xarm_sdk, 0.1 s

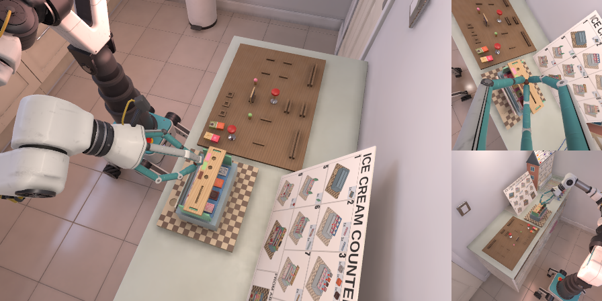R 584 -323 1058, 52 40 -76, 65 -76 4, 9, tips 0 -11 199, 9 5 199, -10 5 199. Base. Camera 776 -541 1615, -22 43 -88, 92 40 -4
arm.set_servo_cartesian([584.1, -323.5, 1057.6, 176.7, -40.7, 42.7])
arm.set_gripper_position(43)
arm.move_thumb(0.0, -11.0, 198.8)
arm.move_index(8.9, 5.1, 199.3)
arm.move_middle(-10.1, 5.2, 199.3)
base.move(0.0, 0.0, 0.0)

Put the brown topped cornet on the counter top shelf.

arm.set_servo_cartesian([594.3, -325.3, 1052.2, 167.2, -42.7, 56.5])
arm.set_gripper_position(0)
arm.move_thumb(0.0, -6.1, 196.6)
arm.move_index(2.0, 1.5, 197.0)
arm.move_middle(-3.0, 0.4, 196.8)
